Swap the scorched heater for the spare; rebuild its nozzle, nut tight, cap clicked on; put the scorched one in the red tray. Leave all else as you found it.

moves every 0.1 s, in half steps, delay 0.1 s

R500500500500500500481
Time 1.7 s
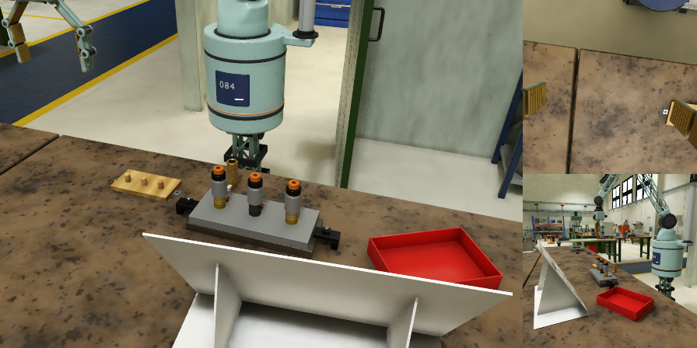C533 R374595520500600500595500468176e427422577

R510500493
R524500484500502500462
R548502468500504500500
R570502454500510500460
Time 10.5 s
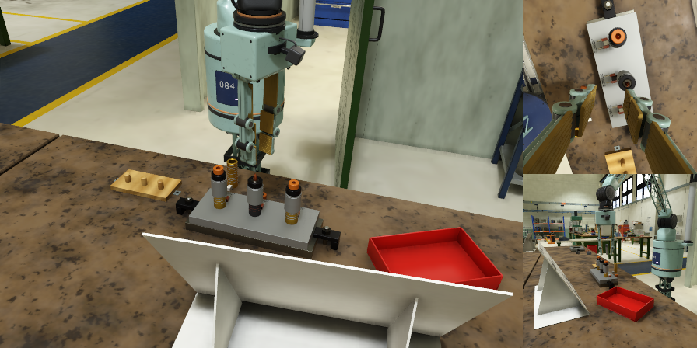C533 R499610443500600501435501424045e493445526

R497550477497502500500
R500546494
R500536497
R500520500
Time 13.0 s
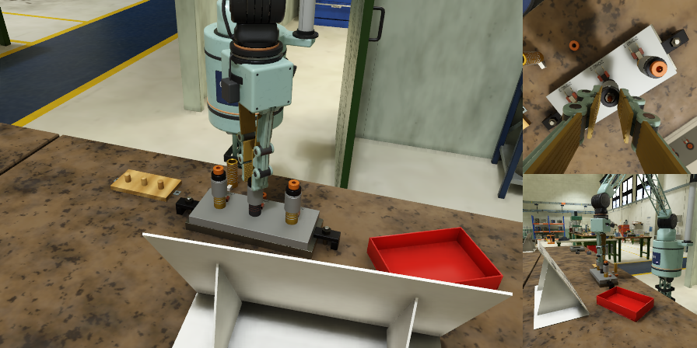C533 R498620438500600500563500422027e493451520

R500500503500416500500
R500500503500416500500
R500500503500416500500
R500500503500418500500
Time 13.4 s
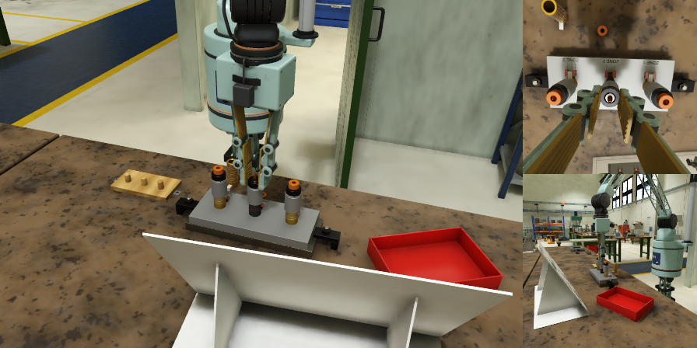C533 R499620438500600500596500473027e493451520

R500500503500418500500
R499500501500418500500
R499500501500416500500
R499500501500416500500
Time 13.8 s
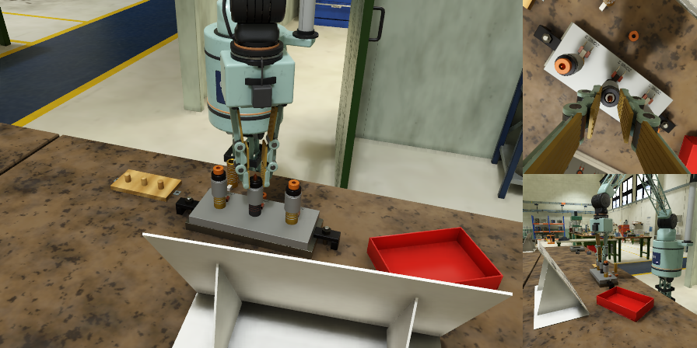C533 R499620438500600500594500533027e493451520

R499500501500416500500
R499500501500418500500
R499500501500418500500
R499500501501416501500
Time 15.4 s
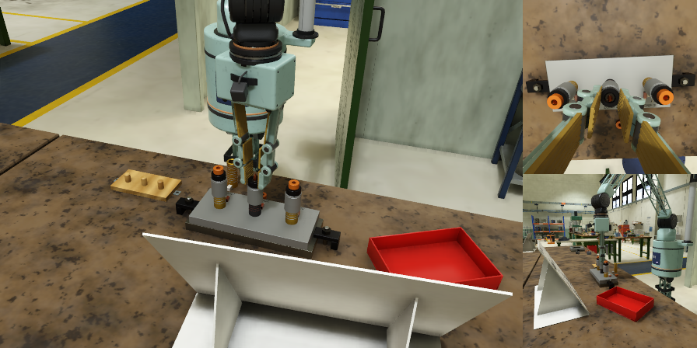C533 R499620438501600500410500543027e493451520

R499500499499484501500
R499500499500496500500
hold
hold
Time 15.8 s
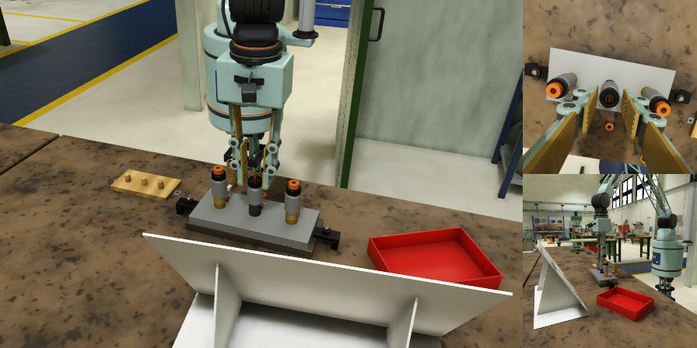C533 R498620438500600500404500527038e493451520

hold
hold
hold
R500500500500534500500
R500500500500568500500
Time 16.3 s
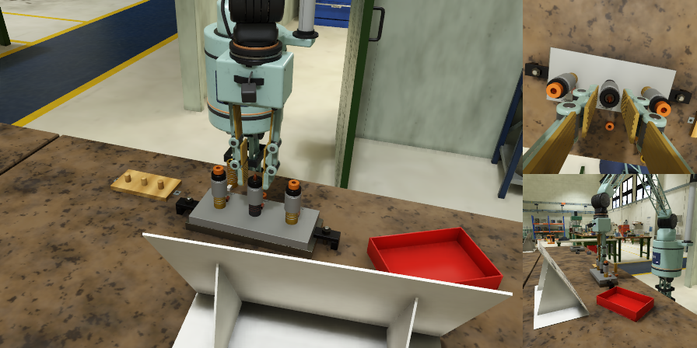C533 R498620438500600500407500536038e493451520

R500500500500584500500
R500500500500584500500
R500500500500584500500
R500500500500582500500
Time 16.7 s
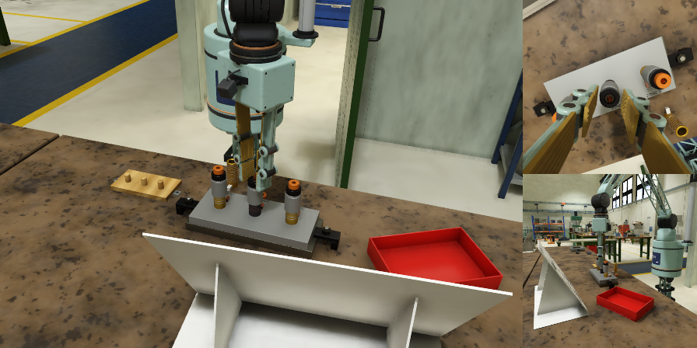C533 R498620438500600500445500583038e493450520

R500500500500582500500
R500500500500582500500
R500500500500584500500
R500500500500582500500
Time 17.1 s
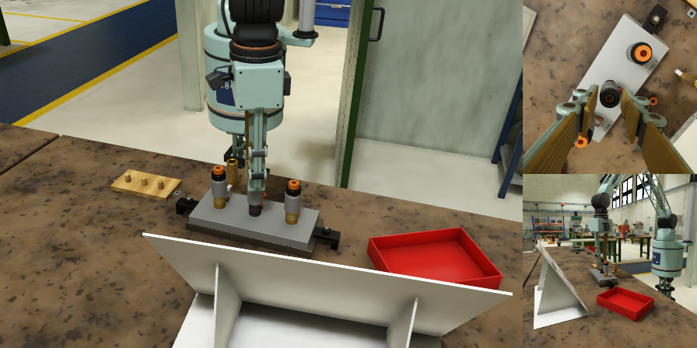C533 R498620438500600500502500600038e493450520

R500500500500582500500
R500500500500584500500
R500500500500584500500
R500500500500582500500
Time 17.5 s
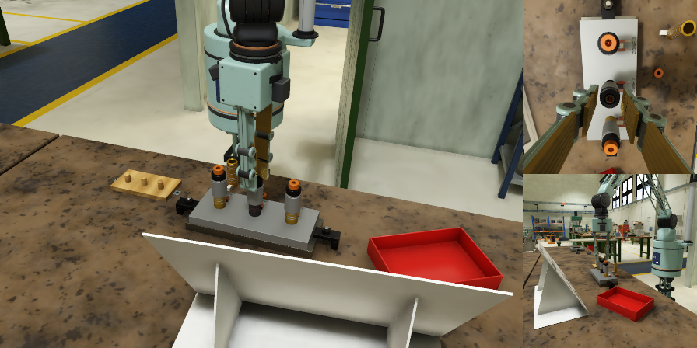C533 R498620438500600500560500580038e493450520

R500500500500582500500
R500500500500584500500
R500500500500584500500
R500500500501582499500
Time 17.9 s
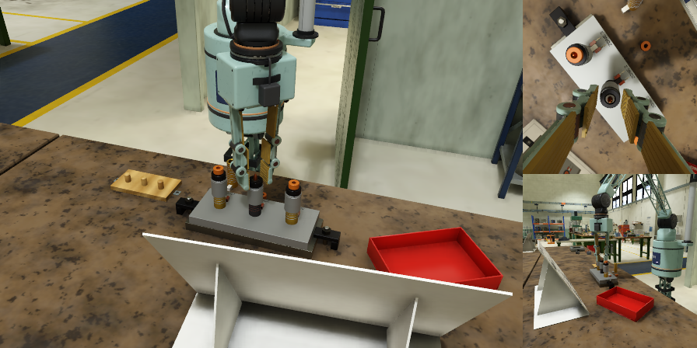C533 R498620438500600500595500531038e493450520

R500500500501582499500
R500500500500584500500
R500500500500584500500
R500500500500582500500
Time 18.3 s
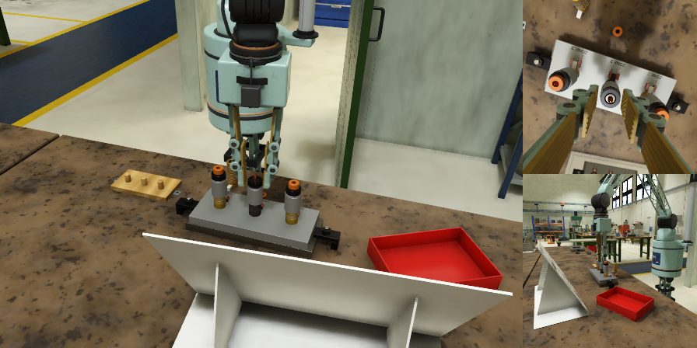C533 R499620438500600500596500471038e493450520

R499500499500582500500
R500500500500582500500
R500500500500584500500
R500500500500584500500
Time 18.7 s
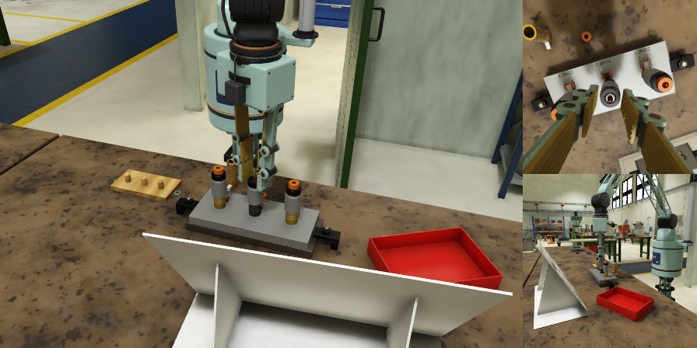C533 R498620438500600500562500421038e493451520

R500500500500582500500
R500500500500582500500
R500500500500582500500
R500500500500584500500
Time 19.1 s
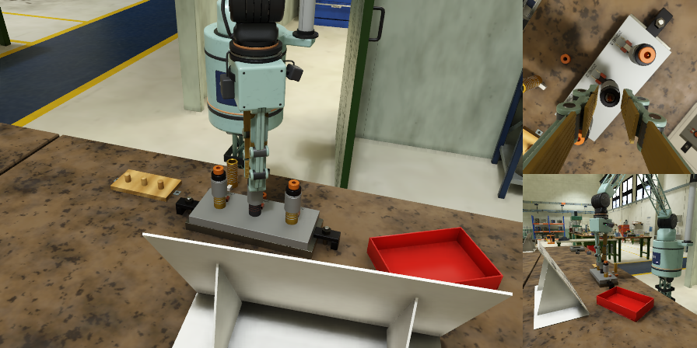C533 R498620438500600500506500400038e493451520

R500500500500584500500
R500500500500582500500
R500500500500582500500
R501500501500582500500
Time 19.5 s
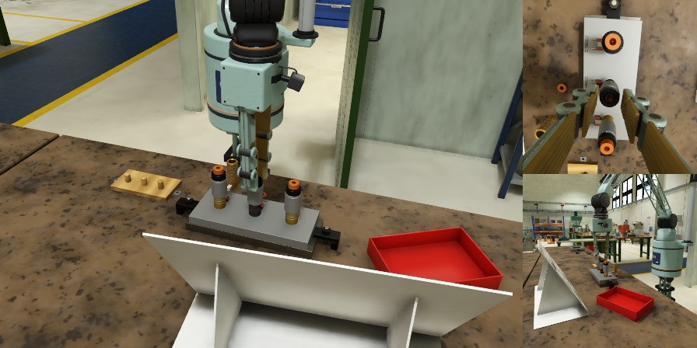C533 R498620438500600500447500415038e493451520

R500500500500580500500
R500500500500566500500
R500500500500548500479
R500500500500526500500
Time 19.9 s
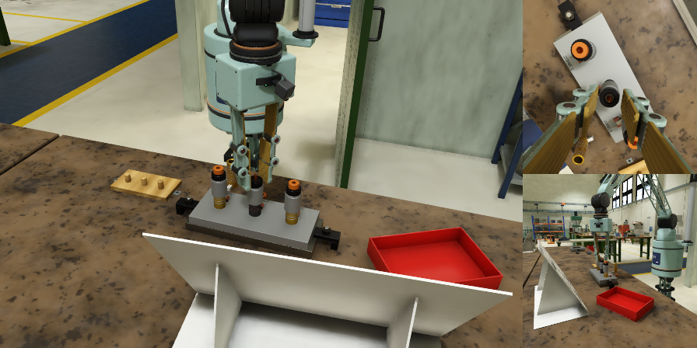C533 R498620438500600500413500450038e493451520

hold
hold
hold
hold
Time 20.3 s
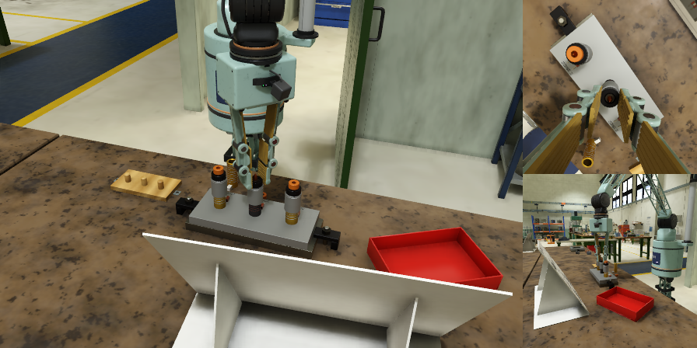C533 R499620438500600500412500453027e493451520

hold
R500500500500466500500
R500500500500432500500
R500500500500416500500
R500500500500416500500
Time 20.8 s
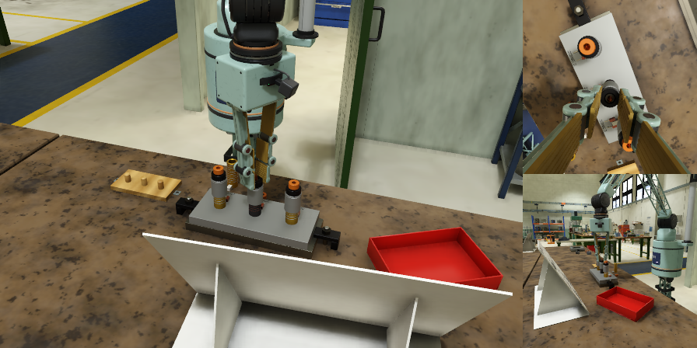C533 R499620438500600500436500423027e493451520

R500500500500418500500
R500500500500418500500
R500500500500418500500
R500500500500416500500
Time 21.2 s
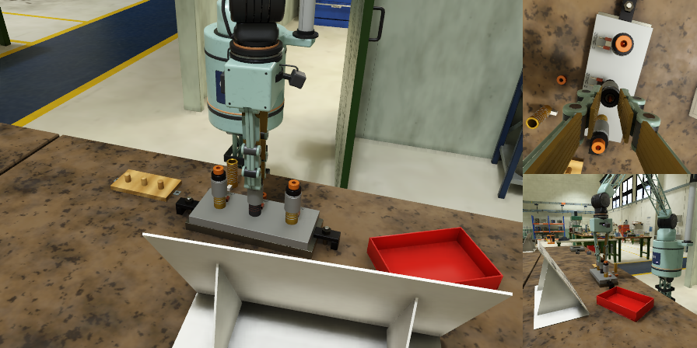C533 R499620438500600500492500400027e493451520

R500500500500416500500
R500500500500416500500
R500500500500418500500
R500500500500418500500
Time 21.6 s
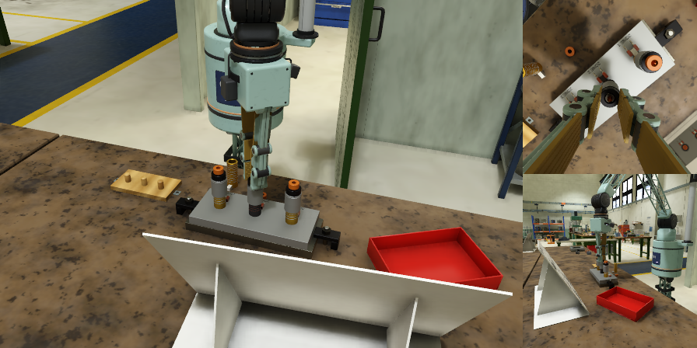C533 R499620438500600500551500414027e493451520

R500500500500418500500
R500500500500416500500
R500500500500416500500
R499500501500418500500
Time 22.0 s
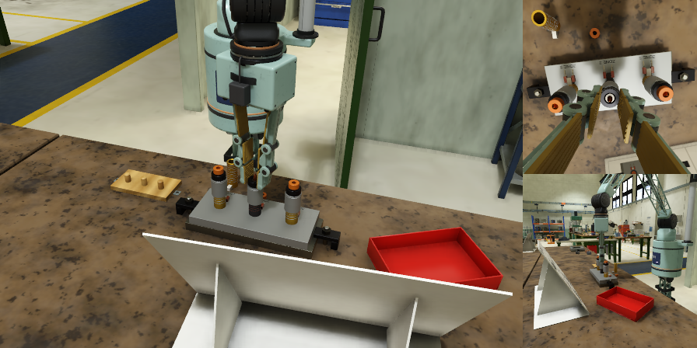C533 R499620438500600500591500459027e493451520

R499500501500418500500
R499500501500416500500
R500500500500416500500
R500500500500418500500
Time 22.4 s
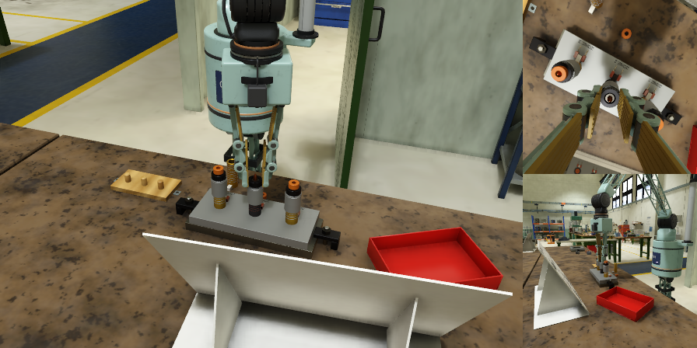C533 R499620438500600500599500512027e493450520

R499500501500418500500
R499500501500416500500
R499500501500416500500
R499500501500418500500
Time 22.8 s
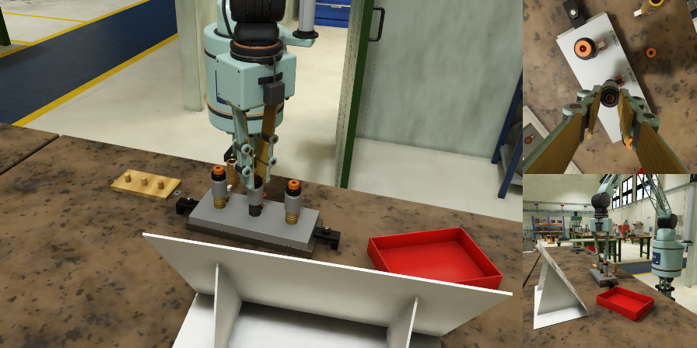C533 R499620438500600500569500572027e493450520

R499500501500418500500
R499500501500416500500
R499500501500416500500
R499500501500418500500
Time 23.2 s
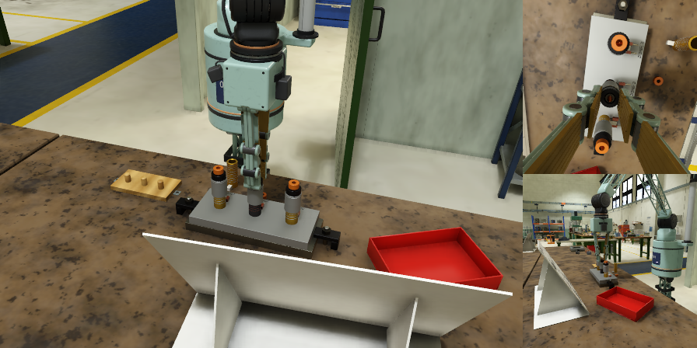C533 R499620438500600500515500599027e493450520

R497500500500418500500
R497500500500418500500
R499500499500416500500
R500500500500416500500
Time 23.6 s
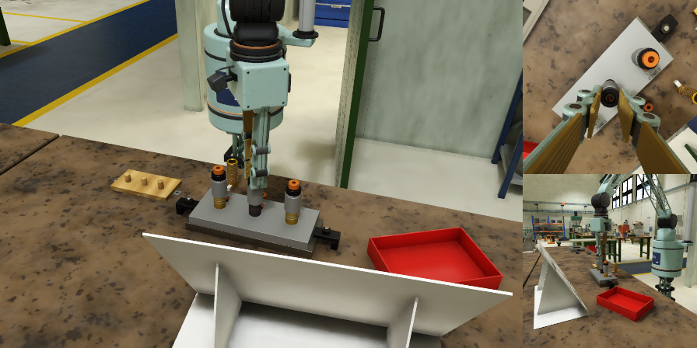C533 R499620438500600500463500593027e493450520

R499500499500416500500
R497500500500416500500
R499500499500420500500
R499500499499436501500
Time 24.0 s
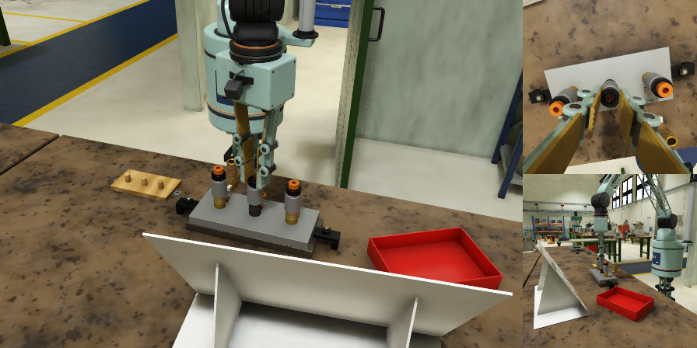C533 R499620438500600500412500548027e493450520

R500500500500454500511
R499500499500474500500
hold
hold
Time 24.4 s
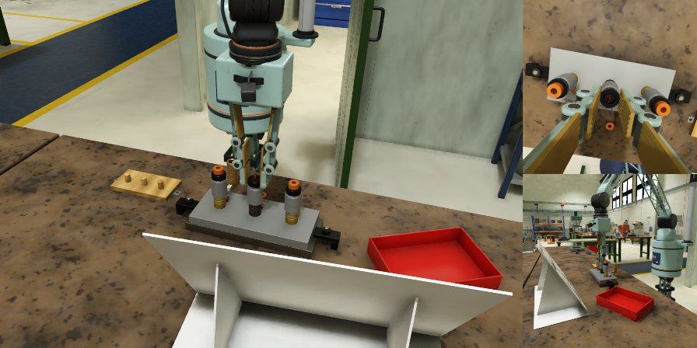C533 R498620438500600500404500527035e493450520

hold
hold
hold
R501500501500534500500
R501500501500568500500
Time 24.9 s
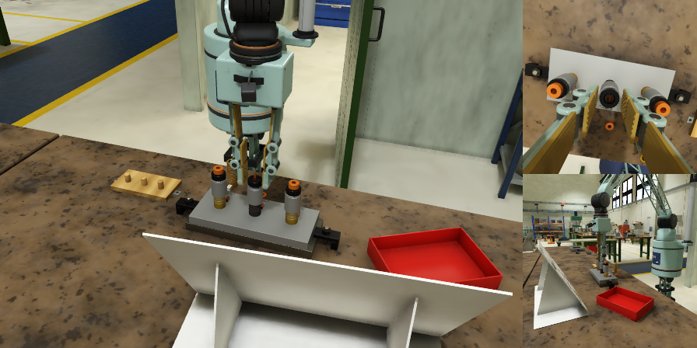C533 R498620438500600500407500536038e493450520

R500500500500584500500
R499500499500584500500
R500500500500582500500
R500500500500582500500
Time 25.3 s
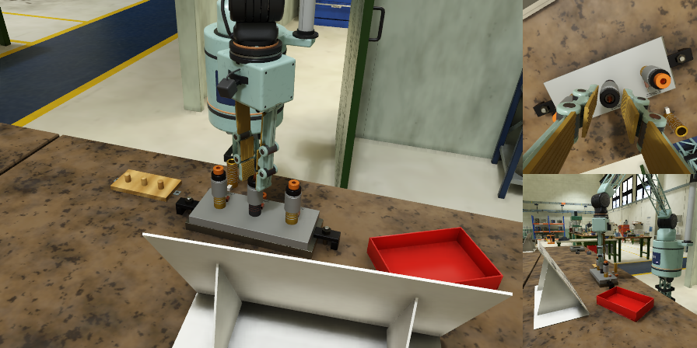C533 R498620438500600500444500583038e493450520

R500500500500584500500
R500500500500584500500
R500500500500582500500
R500500500500582500500
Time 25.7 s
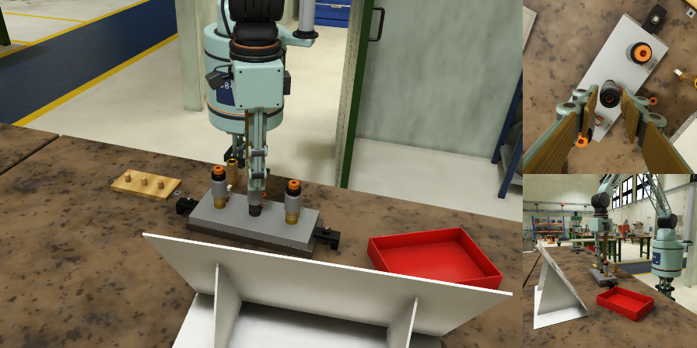C533 R499620438500600500502500600038e493450520

R500500500500584500500
R500500500500584500500
R500500500500582500500
R500500500500582500500
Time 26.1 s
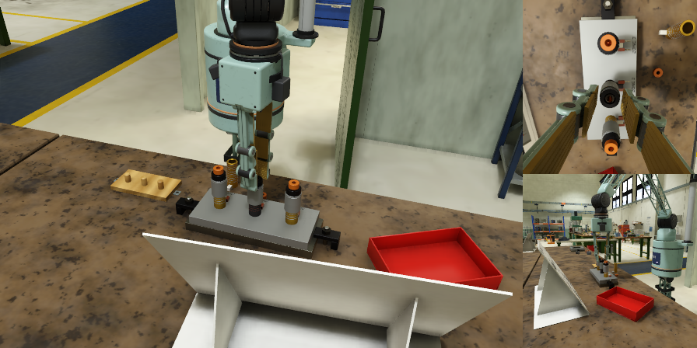C533 R498620438500600500559500580038e493450520

R500500500500582500500
R500500500500584500500
R500500500500584500500
R500500500500582500500
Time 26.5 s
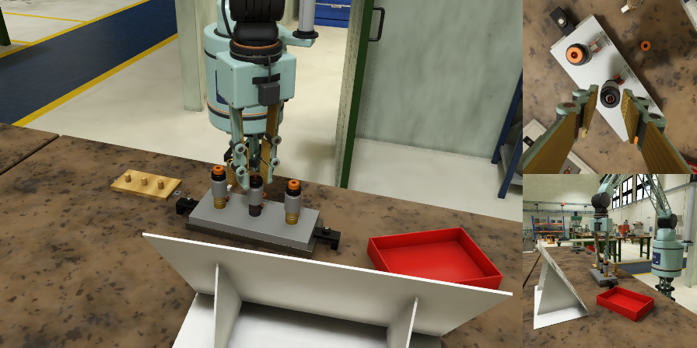C533 R498620438500600500595500531038e493450520

R500500500500582500500
R500500500500582500500
R500500500500582500500
R500500500500584500500
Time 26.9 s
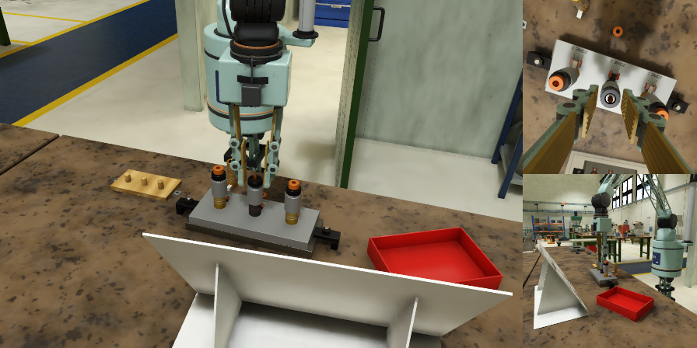C533 R498620438500600500596500471038e493450520

R500500500501584499500
R500500500501582499500
R500500500500582500500
R500500500500582500500
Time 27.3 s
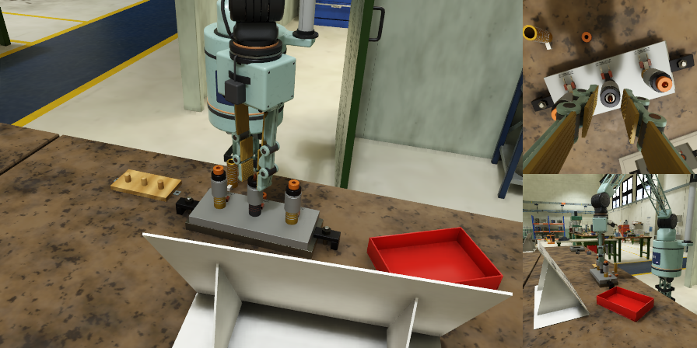C533 R498620438500600500562500421038e493450520

R500500500500582500500
R500500500500582500500
R500500500500584500500
R500500500500584500500
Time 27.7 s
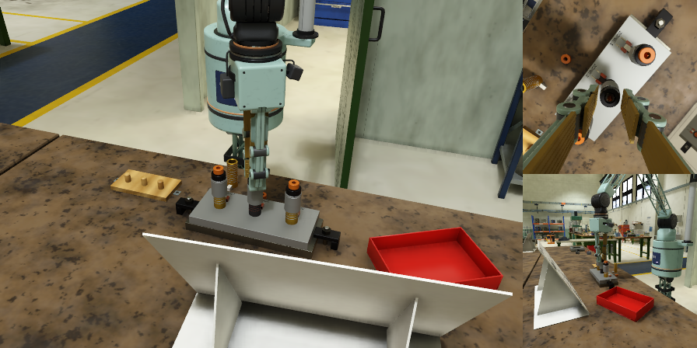C533 R499620438500600500505500400038e493450520

R500500500500582500500
R500500500500582500500
R500500500500582500500
R500500500500584500500
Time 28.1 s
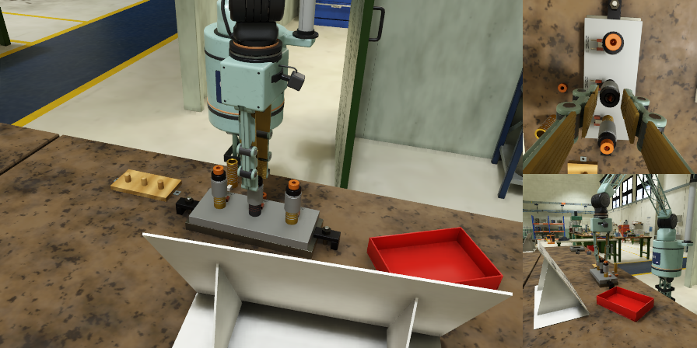C533 R498620438500600500454500411038e493450520

R500500500500580500500
R500500500500566500500
R500500500500548500479
R500500500500524500500
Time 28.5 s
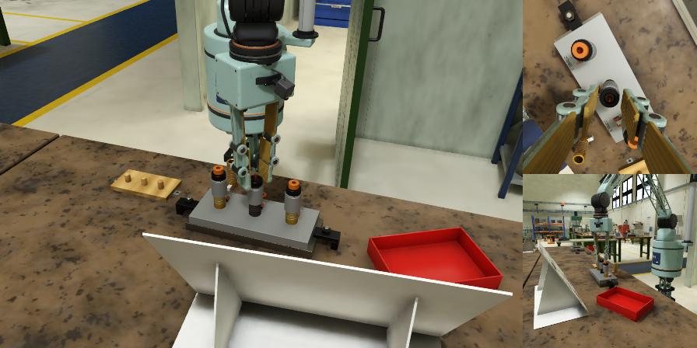C533 R498620438500600500413500450038e493450520

R500500500500508500500
hold
hold
hold
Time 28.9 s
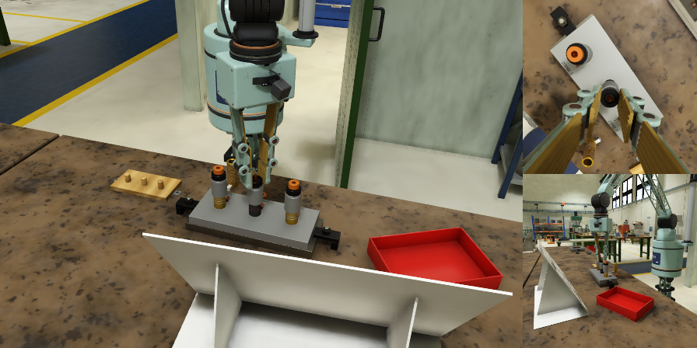C533 R499620438500600500411500454027e493450520

hold
R500500500500466500500
R500500500500432500500
R500500500500416500500
R500500500500416500500
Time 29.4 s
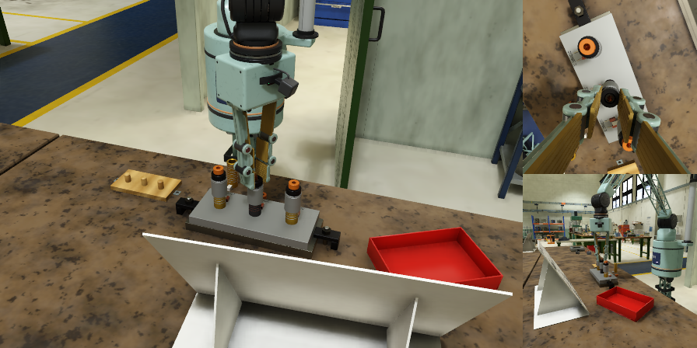C533 R499620438500600500436500423027e493450520

R500500500500416500500
R500500500500418500500
R500500500500418500500
R500500500500416500500
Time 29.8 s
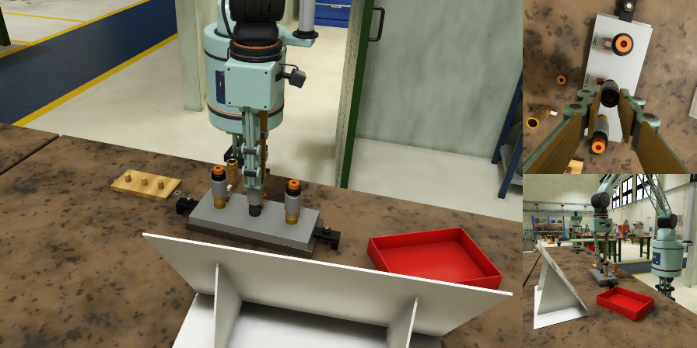C533 R499620438500600500492500400027e493450520

R500500500500416500500
R500500500500418500500
R500500500500418500500
R500500500500416500500
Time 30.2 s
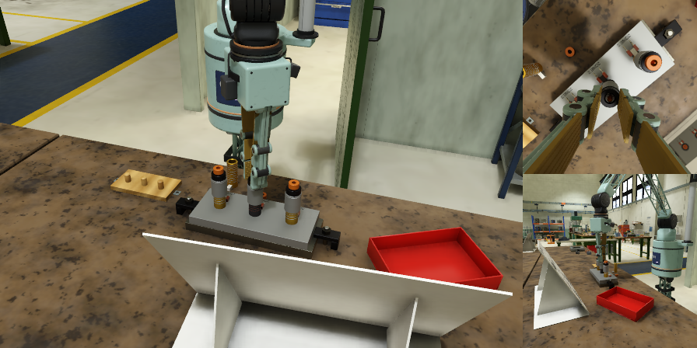C533 R499620438500600500551500414027e493450520

R500500500500416500500
R500500500500418500500
R500500500500418500500
R500500500500418500500
